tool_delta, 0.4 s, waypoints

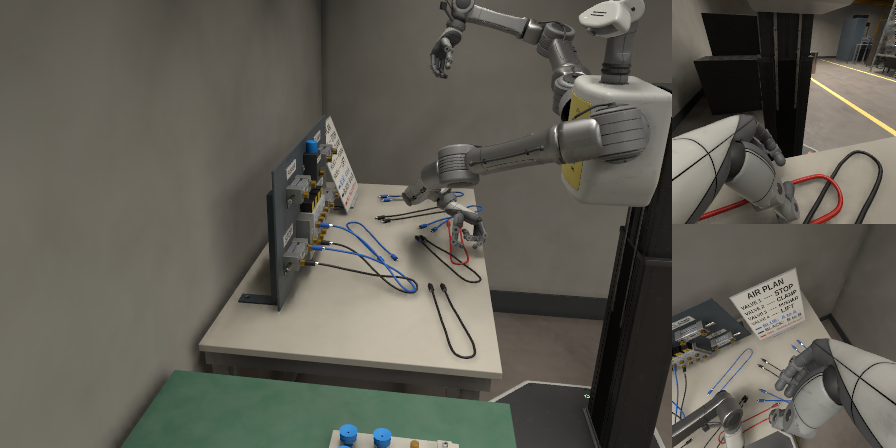R 357 254 2021, 0 66 -75, -51 64 57, 24, tips 15 30 134, 25 71 135, 6 70 135, -11 71 131. L 395 727 1624, -6 83 -56, -99 0 11, 12, tips 16 -31 122, 18 -71 124, 7 -47 80, -11 -44 71. Base. Camera 759, 0 37 93, 100 0 0

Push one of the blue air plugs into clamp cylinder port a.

R500500500500500500501t500499499i500500500m500501500r500500500 L494499522500500500501t500500500i500500500m500500500r500500499 B500500500
